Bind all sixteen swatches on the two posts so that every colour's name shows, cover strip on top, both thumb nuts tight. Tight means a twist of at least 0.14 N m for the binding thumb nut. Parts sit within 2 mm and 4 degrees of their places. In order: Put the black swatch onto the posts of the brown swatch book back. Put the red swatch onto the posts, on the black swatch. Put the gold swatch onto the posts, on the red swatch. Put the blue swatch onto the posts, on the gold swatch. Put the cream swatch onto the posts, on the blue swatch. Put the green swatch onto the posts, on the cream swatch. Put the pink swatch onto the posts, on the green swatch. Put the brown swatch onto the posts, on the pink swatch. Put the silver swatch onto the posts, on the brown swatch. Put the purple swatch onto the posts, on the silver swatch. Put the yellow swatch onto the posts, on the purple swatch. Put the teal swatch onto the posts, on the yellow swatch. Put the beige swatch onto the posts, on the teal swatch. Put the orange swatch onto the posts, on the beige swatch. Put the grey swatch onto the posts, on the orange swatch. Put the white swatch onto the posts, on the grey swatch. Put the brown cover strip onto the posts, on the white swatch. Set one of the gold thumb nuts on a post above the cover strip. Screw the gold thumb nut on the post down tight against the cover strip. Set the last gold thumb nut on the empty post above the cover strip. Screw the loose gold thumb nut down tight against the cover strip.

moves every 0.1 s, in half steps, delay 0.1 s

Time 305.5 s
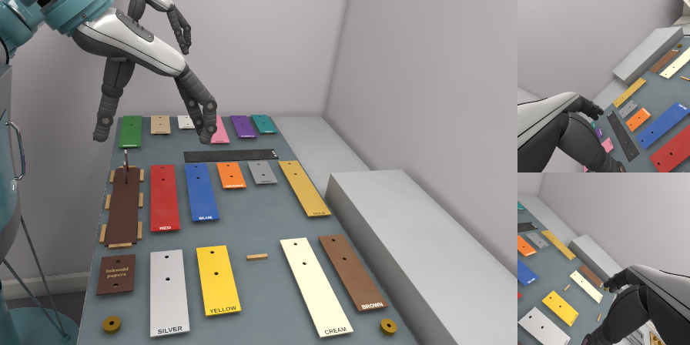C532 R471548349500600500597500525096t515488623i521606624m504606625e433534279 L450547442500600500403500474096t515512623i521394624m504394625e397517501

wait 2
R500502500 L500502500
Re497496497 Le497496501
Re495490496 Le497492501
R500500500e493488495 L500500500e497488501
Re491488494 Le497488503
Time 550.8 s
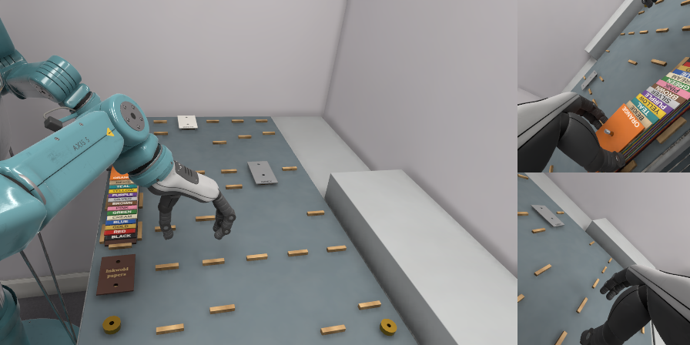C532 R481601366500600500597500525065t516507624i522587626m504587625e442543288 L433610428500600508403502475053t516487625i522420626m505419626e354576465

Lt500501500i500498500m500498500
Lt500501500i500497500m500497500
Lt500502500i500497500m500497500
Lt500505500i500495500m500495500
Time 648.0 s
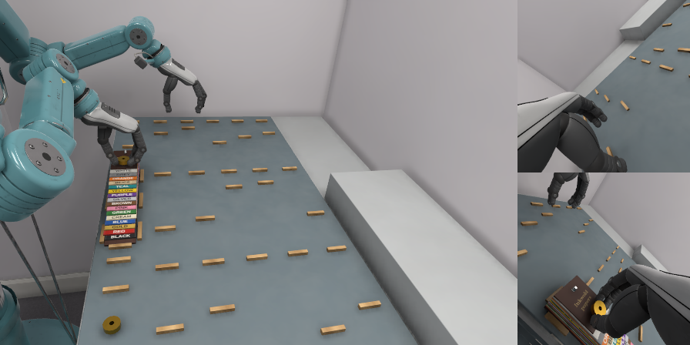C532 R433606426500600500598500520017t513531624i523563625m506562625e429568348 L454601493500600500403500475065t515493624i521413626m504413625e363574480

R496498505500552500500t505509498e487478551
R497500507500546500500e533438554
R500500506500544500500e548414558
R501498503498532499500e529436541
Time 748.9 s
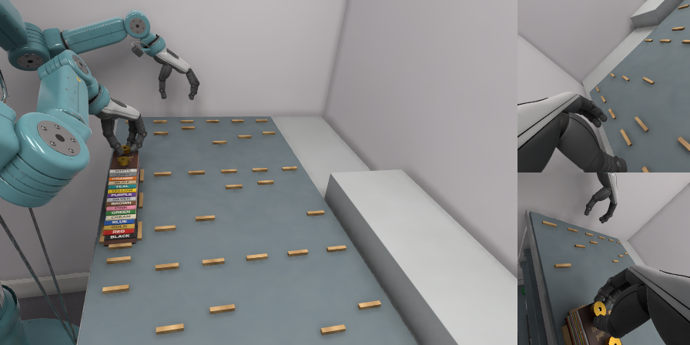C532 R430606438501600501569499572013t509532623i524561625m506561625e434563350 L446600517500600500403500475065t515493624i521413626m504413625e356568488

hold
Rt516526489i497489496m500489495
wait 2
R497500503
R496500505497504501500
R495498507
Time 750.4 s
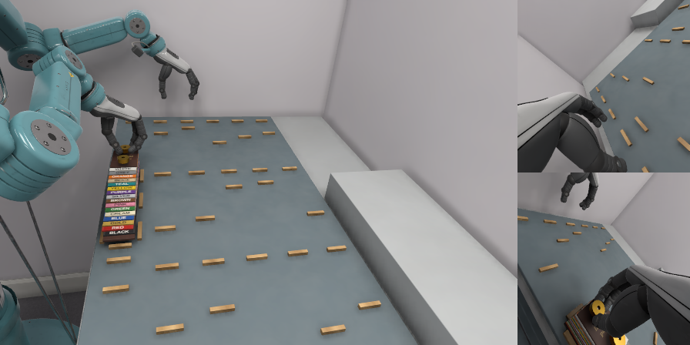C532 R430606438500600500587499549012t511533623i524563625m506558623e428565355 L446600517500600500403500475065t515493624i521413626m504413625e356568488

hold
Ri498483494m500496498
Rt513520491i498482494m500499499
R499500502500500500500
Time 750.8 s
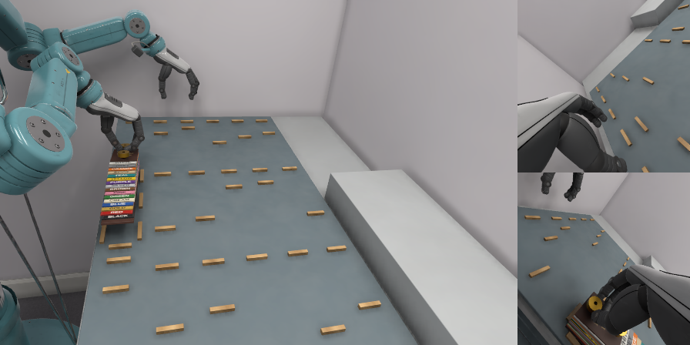C532 R430606438500600500593500537006t516537623i523565626m505551621e424565358 L446600517500600500403500475065t515493624i521413626m504413625e356568488

hold
hold
Rt510519491
hold
Rt506511496i499490497
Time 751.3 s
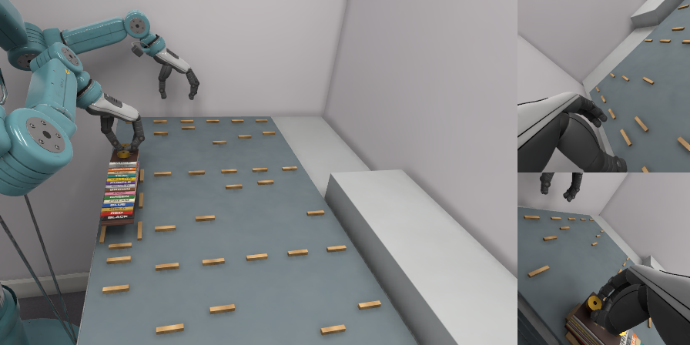C532 R430606438501600500593499537006t517537623i523565626m505551620e425565358 L446600517500600500403500475065t515493624i521413626m504413625e356568488

Rt501501500i500499500
Rt500499500i500501500m500501500
Rt502499500i500502500m500502500
Rt504500500i500502500m500503501
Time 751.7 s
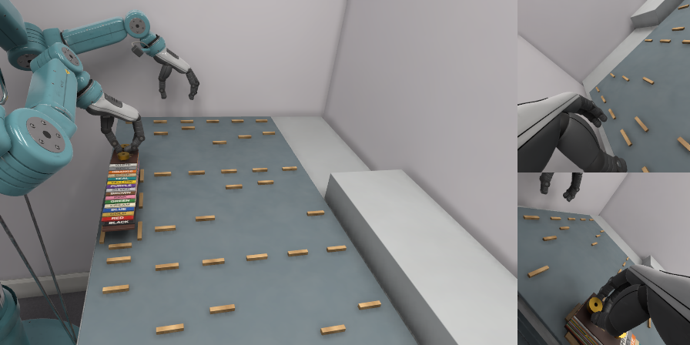C532 R430606438501600500593499537010t513534623i523566626m505551620e425565358 L446600517500600500403500475065t515493624i521413626m504413625e356568488

Rt504500500i500503500m500504501
R499500504t504492500i500507500m500514503
Rt504490500i500504499m501519504
Rt502490501i500501500m502521505
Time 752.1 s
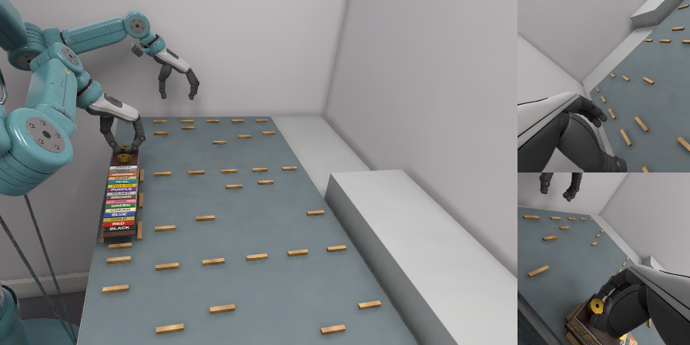C532 R430605438501600500593499536018t515530624i523570626m505555621e425565358 L446600517500600500403500475065t515493624i521413626m504413625e356568488

Rt499496501
Ri500499500m500501501
Rt498501500m500496500
Rt499501500
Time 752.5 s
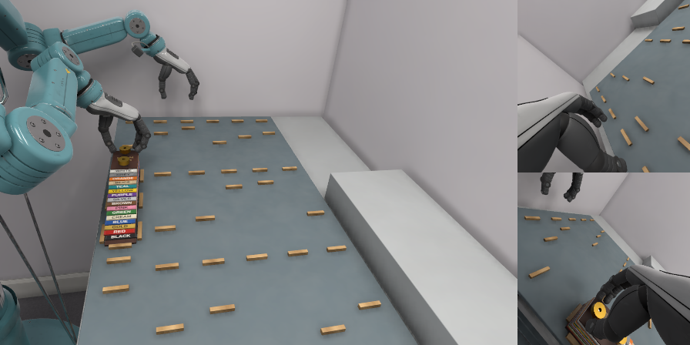C532 R430605439500600500593500537036t516522624i523571626m507575626e425565358 L446600517500600500403500475065t515493624i521413626m504413625e356568488

hold
hold
R499502502500496500500t500501500i500499500m500499500
R497502503499490502500t500507499i500496499m500497499
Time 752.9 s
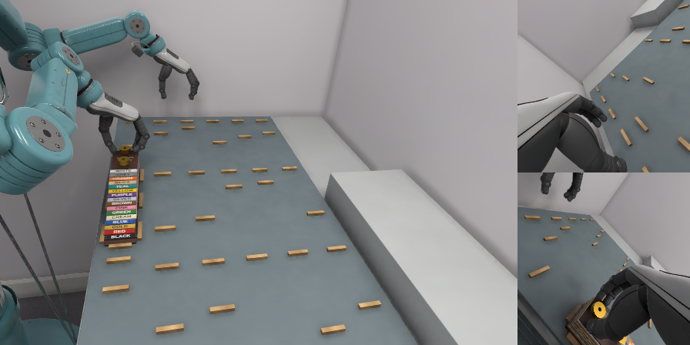C532 R430606438500600500593500537033t515523624i523571625m507571625e425565358 L446600517500600500403500475065t515493624i521413626m504413625e356568488

R497500501499476502500t500502500i500498500m500498500
R500500500500456500500t500505499i500497499m500497499
R503502499500436500500t500499500i501500500m500500501
R503500499500422500500e558478452
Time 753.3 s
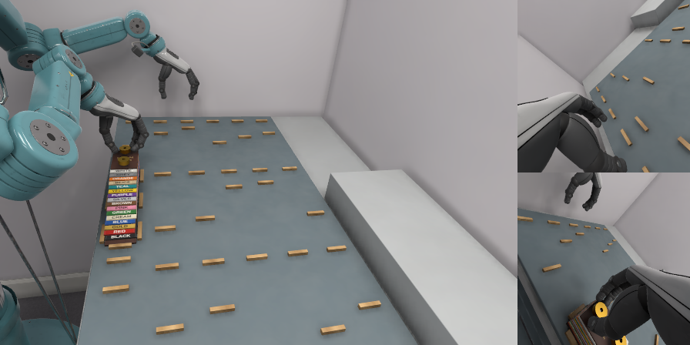C532 R429606439500600499581500559025t515527624i523567625m507568625e428565355 L446600517500600500403500475065t515493624i521413626m504413625e356568488

R501500498500416500500i500501501
R501500498499414502500
R500500500501414503500
R502500501501422503500
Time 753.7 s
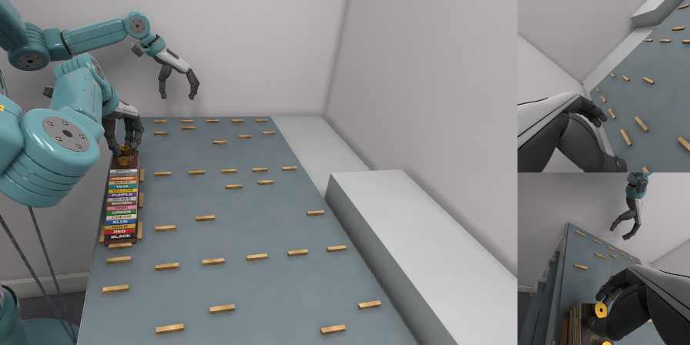C532 R429606439500600499532501595028t515526624i524568626m507569626e439559346 L446600517500600500403500475065t515493624i521413626m504413625e356568488

R502498501502450501500e528466494
hold
hold
hold
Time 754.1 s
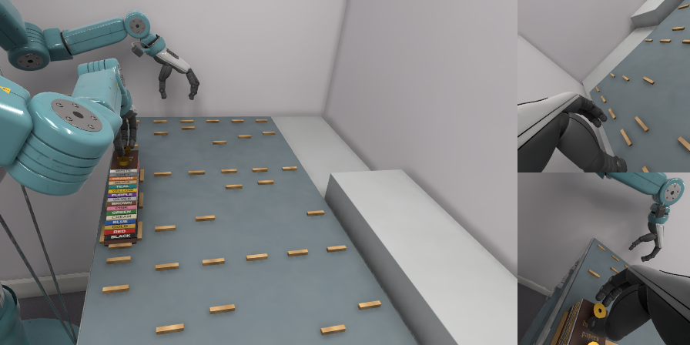C532 R430606439500600500502500600028t515526624i524568626m507569626e445553344 L446600517500600500403500475065t515493624i521413626m504413625e356567488

hold
Rt500502501i500496500m500496500
R500502500t500507501i500491500m500490500
Rt500510500i500494499m500494499
R500500500500502500500t500500499i500493499m500493499
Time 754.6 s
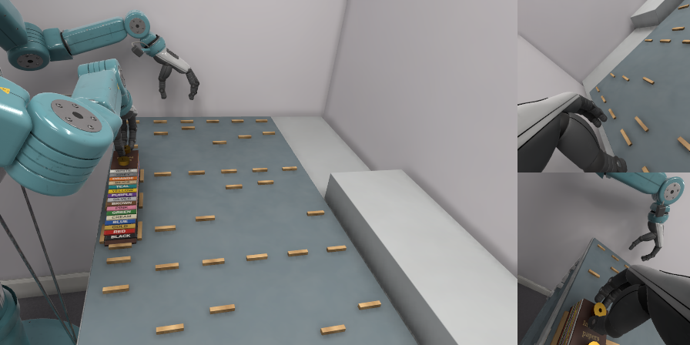C532 R430606439500600500503500600020t515528625i524563626m507563626e445553344 L446600517500600500403500475065t515493624i521413626m504413625e356567488

R500500500500506500500t501509497i500497499m500496498
R500500500500510500500t502522492i498491497m499490495
R500500500500518500500t504534486i497486494m499485492
R500498500500528500500t504535485i497484494m499483492
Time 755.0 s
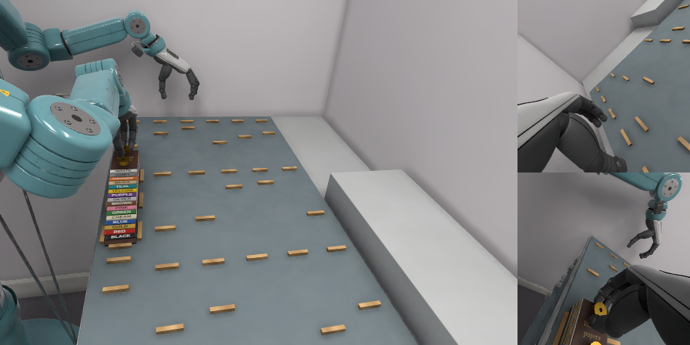C532 R430606439500600500509500600016t516530624i524560625m507562625e445554344 L446600517500600500403500475065t515493624i521413626m504413625e356568488

R500498500500538500500t502527490i498488496m499486494
R500498500500544500500t502523492i499490497m498487495
R500500500500548500500m498487494
R498500499500546500500t505525491m498485493e476518518
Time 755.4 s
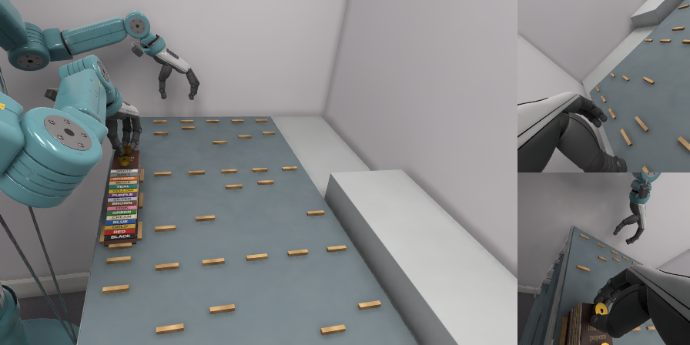C532 R429606439500600500537500593015t512531624i524558625m507563626e441558345 L446600517500600500403500475065t515493624i521413626m504413625e356567488

R500500500498534499500t507528489i498491496m498483491
R501500498498522499500t509531487i497490495m498480490
R500500500500494500500t511532486m499479489
R500498500502486501500i497489495m501480490
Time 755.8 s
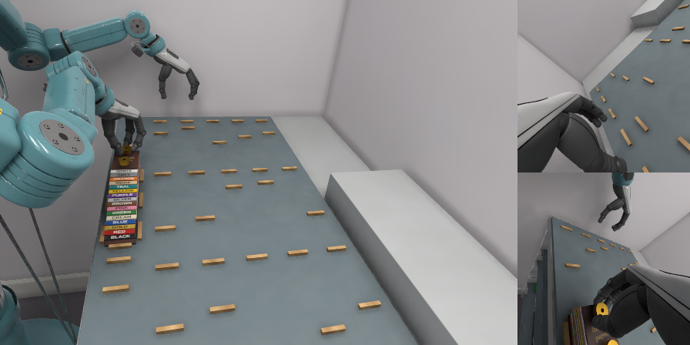C532 R429606439500600499555501584013t510532623i524558624m504563626e437561348 L446600517500600500403500475065t515493624i521413626m504413625e356568488

R500498500m502481491
hold
hold
R497498501500512500500
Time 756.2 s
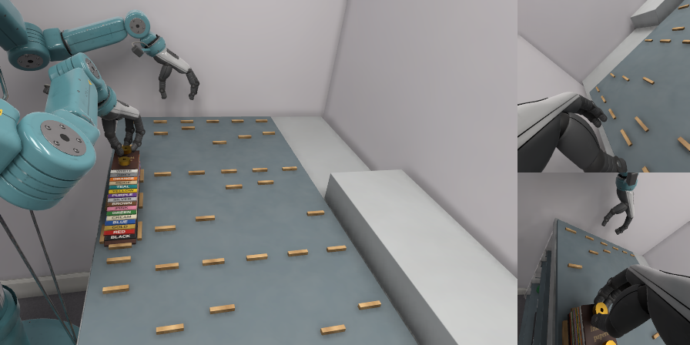C532 R430606438500600500550500587014t512532624i524559624m506563626e438561346 L446600517500600500403500475065t515493624i521413626m504413625e356568488

R497498501500526500500
R497498501500532500500t510532486i497487495m499480490
R497498501500532500500
R500498500500532500500
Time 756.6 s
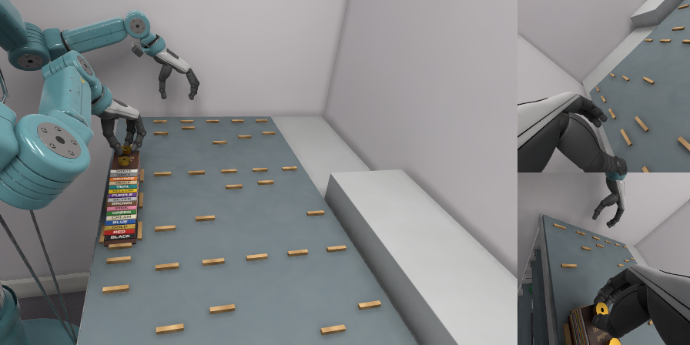C532 R429606439500600500564500577013t510533623i523558624m505564626e435563348 L446600517500600500403500475065t515493624i521413626m504413625e356568488

R500498500500530500500
R501498498500520500500t515531486i498488495m501479489
R501496498500510500500
Rt518532486m502478489
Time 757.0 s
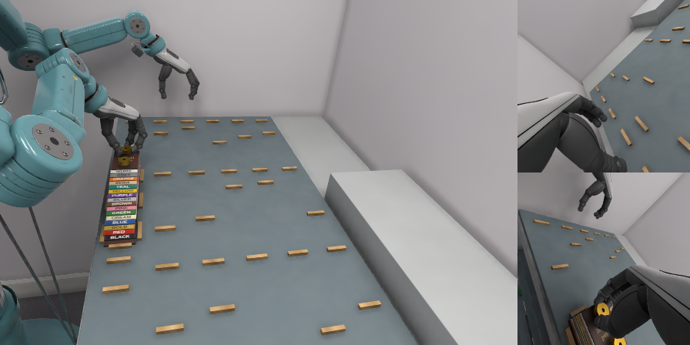C532 R429606439499600501576500565012t507533623i524557624m503564626e431565351 L446600517500600500403500475065t515493624i521413626m504413625e356568488

R500498500
Rt514524491i497491497m499483493
Rt503510498i498496499m494493498
Rt498501500i499500500m495500500
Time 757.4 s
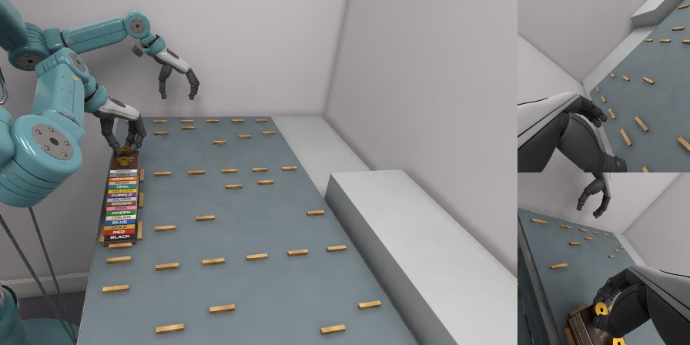C532 R429606439500600500576500565014t509532623i524558625m507564626e431565352 L446600517500600500403500475065t515493624i521413626m504413625e356568488

Rt499500499i500501499m499501499
Rt501499499i500502499m499502499
Rt501499499i500502499m499502499
Rt502494500i500506500m499505500
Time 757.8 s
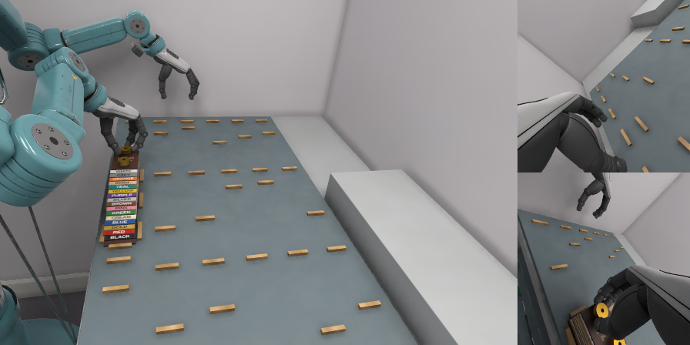C532 R429606439499600500577500564018t507530623i524560624m504567626e430565352 L446600517500600500403500475065t515493624i521413626m504413625e356568488

Rt506491501i500511501m501506500
Rt506494502i500512502m502503500
Rt505497501i499506501
Ri499501501
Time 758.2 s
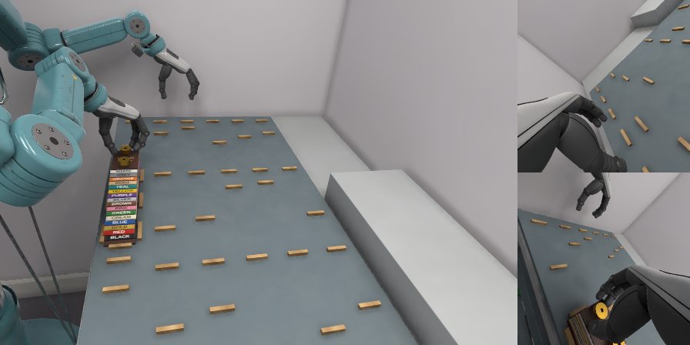C532 R429606439499600500577500564034t512522624i524571625m505572626e430565352 L446600517500600500403500475065t515493624i521413626m504413625e356568488

Rt502501500i500499500m501499500
Ri500499500
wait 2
R500484500t500494500i500505500m500506500
R501468496t500489500i500511500m500511500e516484504
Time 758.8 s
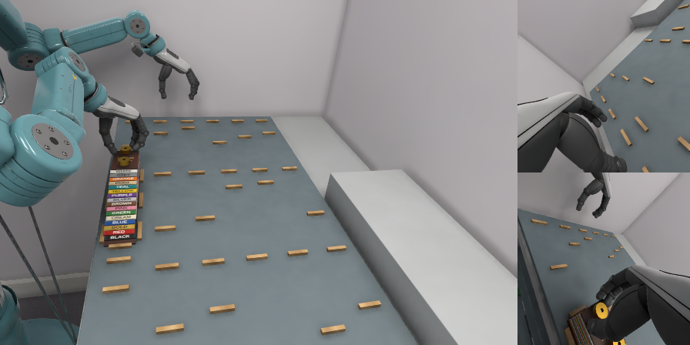C532 R429605439499600500577500564033t515523624i524571626m506571626e430565352 L446600517500600500403500475065t515493624i521413626m504413625e356568488

R507456483500504500500t500485500i500515500m500515500e534472496
R514450465500508500500e543468485
R522448444500510500500e553464469
R528446429500514500500e549468457
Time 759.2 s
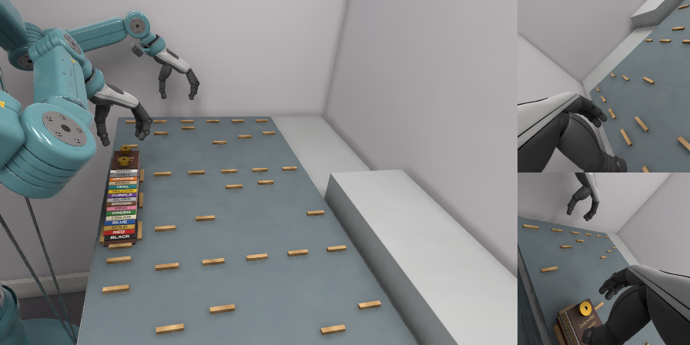C532 R431596434500600501579500561062t515508624i524586626m506586626e436560351 L446600517500600500403500475065t515493624i521413626m504413625e356568488

R531444420497516501500e538480448
R533444416497518501500e529486447
R531446420498518499500
R532448424498516499500e530474452
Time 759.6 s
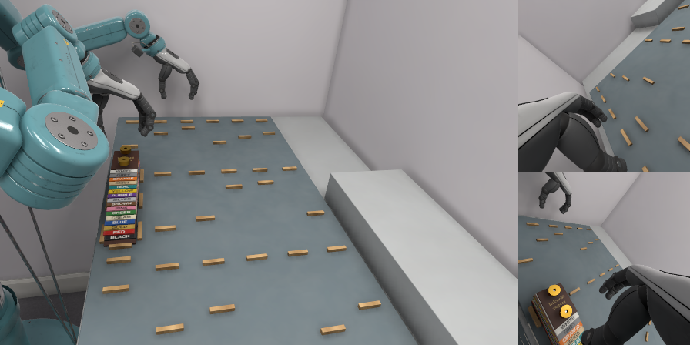C532 R438584416500600501586500551064t515507624i524587626m506587626e445555340 L446600517500600500403500475065t515493624i521413626m504413625e356567488

R527456436499514502500e538456457
R520464448499512502500e538448463
R515474461498508499500e527456474
R510482474498506499500e515470482
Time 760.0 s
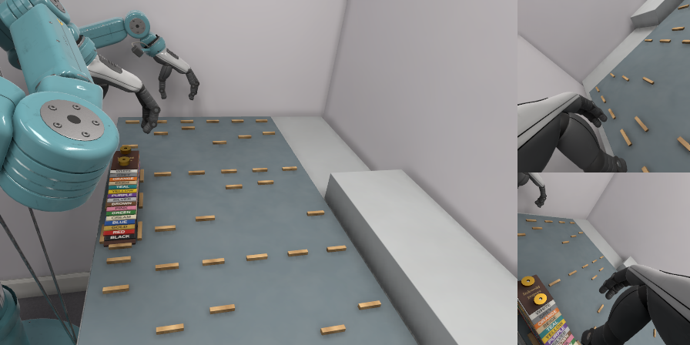C532 R443575404500600501590500543064t515507624i524587626m506587626e452547330 L446600517500600500403500475065t515493624i521413626m504413625e356568488

R505492487e508486490
hold
hold
hold
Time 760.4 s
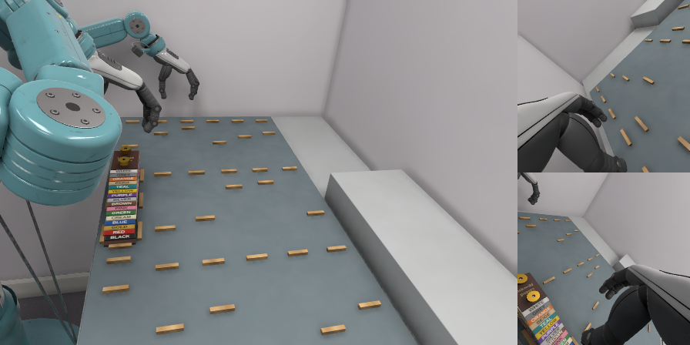C532 R444573401500600501591500541064t515507624i524587626m506587626e455543328 L446601517500600500403500475065t515493624i521413626m504413625e356568488

hold
hold
R500500500
hold
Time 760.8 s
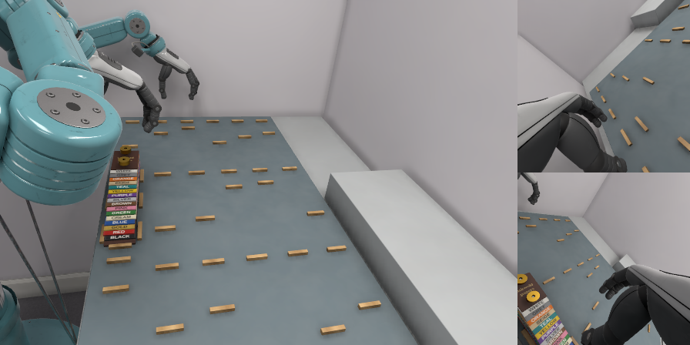C532 R444573401500600500591500541064t515507624i524587626m506587626e455543328 L446600517500600500403500475065t515493624i521413626m504413625e356568488

hold
hold
hold
hold
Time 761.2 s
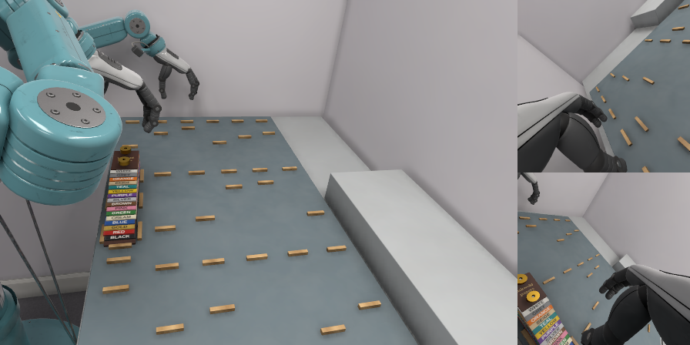C532 R444573401500600500591500541064t515507624i524587626m506587626e455543328 L446600517500600500403500475065t515493624i521413626m504413625e356568488

done
